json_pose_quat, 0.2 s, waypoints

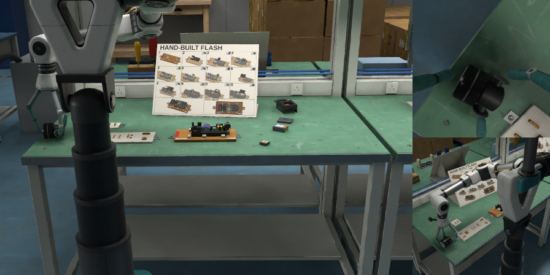R 354 257 837, 1 2 -100, 20 -98 -2, 91, tips 0 -52 199, 45 26 200, -45 26 199. Base. Camera -1201 -416 1398, 93 8 -35, 8 -100 -2
{"arm": {"position": [0.354, 0.257, 0.837], "rotation": [0.008, -0.995, -0.102, -0.004], "gripper": 0.091, "thumb": [0.000, -0.052, 0.199], "index": [0.045, 0.026, 0.200], "middle": [-0.045, 0.026, 0.199]}, "base": [0.000, 0.000, 0.000]}

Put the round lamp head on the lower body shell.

{"arm": {"gripper": 0.084, "thumb": [0.000, -0.046, 0.199], "index": [0.040, 0.023, 0.200], "middle": [-0.040, 0.023, 0.199]}}
